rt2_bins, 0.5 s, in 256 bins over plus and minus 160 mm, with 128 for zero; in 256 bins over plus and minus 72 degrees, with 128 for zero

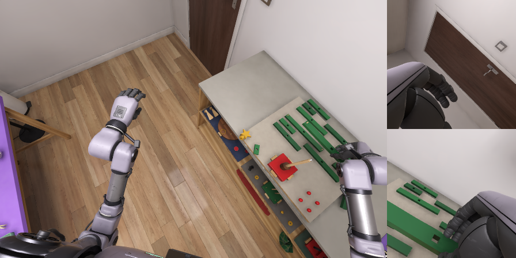R 485 -528 261, 11 9 -99, 72 -69 1, 20, tips 15 26 124, 22 62 125, 5 61 126, -12 43 56, -28 40 51. L 478 295 345, 69 8 -72, -73 12 -68, 42, tips 15 -18 124, 23 -76 125, 5 -75 125, -13 -76 122, -34 -76 109. Base. Head 13 69. Camera 214 13 882, 35 8 -93, 23 -97 0

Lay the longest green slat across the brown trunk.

0 93 173 146 128 127 130 241 128 128 128 128 128 128 128 128 128 128 128 128 128 128 128 128 128 128 128 128 128 143 128 128 128 128 128 128 128 128 128 128 128 128 128 128 128 128 128 128 128 128
